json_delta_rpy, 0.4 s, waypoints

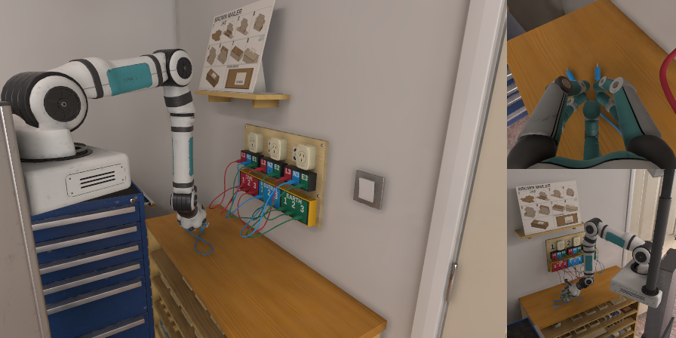R 592 116 57, 62 40 -67, -13 -79 -60, 21, tips 0 -18 147, 17 -5 147, 9 14 146, 12 -17 93, -16 -5 147. Camera -250 -697 593, 81 53 -26, 55 -84 2

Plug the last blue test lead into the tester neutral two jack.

{"arm": {"position": {"x": 14.0, "y": -6.9, "z": -11.2}, "rotation": {"roll": -0.1, "pitch": 0.0, "yaw": -0.1}, "grip": 0.14, "thumb": {"thumb_x": 0.0, "thumb_y": 0.1, "thumb_z": 0.0}, "index": {"index_x": 0.0, "index_y": 0.1, "index_z": 0.0}, "middle": {"middle_x": 0.1, "middle_y": 0.4, "middle_z": 0.5}, "ring": {"ring_x": 0.1, "ring_y": -0.1, "ring_z": 0.0}, "little": {"little_x": 0.1, "little_y": 0.0, "little_z": 0.0}}}
